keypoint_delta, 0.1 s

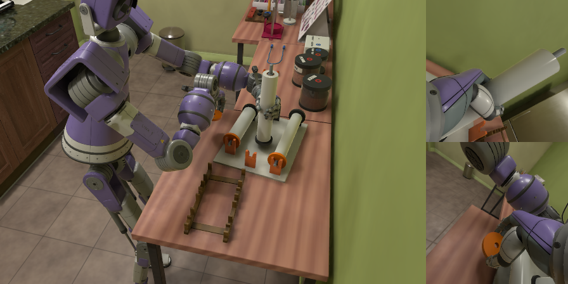R -5 850 1215, 0 100 0, 35 0 94, 57, tips 15 10 124, 22 82 125, 4 81 125, -12 76 122. L 177 759 1101, -45 -3 -89, -89 -2 45, 15, tips 16 -32 122, 21 -64 124, 4 -58 124, -12 -62 119. Base. Camera 954, 0 64 77, 100 1 0

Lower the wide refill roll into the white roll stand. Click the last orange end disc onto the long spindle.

R514448492502499516495500486t502534493i499478496m501489498r501496499 L500500500512500493487499506t504481494i499517495m500501500r500502499
